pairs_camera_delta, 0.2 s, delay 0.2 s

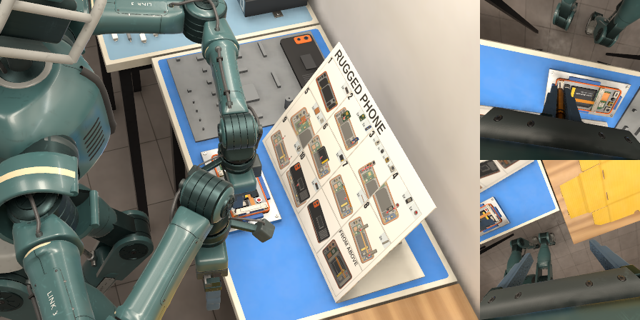R -51 177 1257, -2 61 79, 14 79 -60, 110. L -8 76 1556, -2 61 79, -26 -77 58, 12. Base. Camera 1360, 2 -61 -79

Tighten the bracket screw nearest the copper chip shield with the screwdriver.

R: position x=+0 y=+0 z=+0 | L: position x=+0 y=+1 z=+1 rotation rx=-0.2 ry=+4.9 rz=+6.3 grip=-12
